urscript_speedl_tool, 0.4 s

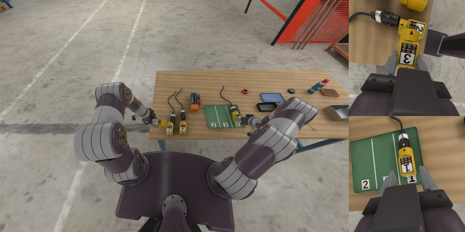R 508 766 443, -2 78 62, 100 0 3, 65. L -133 740 399, 41 91 1, -3 2 -100, 49. Camera 1689, 0 85 52, 100 0 0

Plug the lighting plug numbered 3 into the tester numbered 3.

speedl(in_tool([0.055, -0.152, -0.067, 0.05, -0.12, 0.07]), a=5) # right
rq_move(78) # right
speedl(in_tool([0.036, 0.010, -0.035, 0.34, -0.33, -0.42]), a=5) # left
rq_move(148) # left
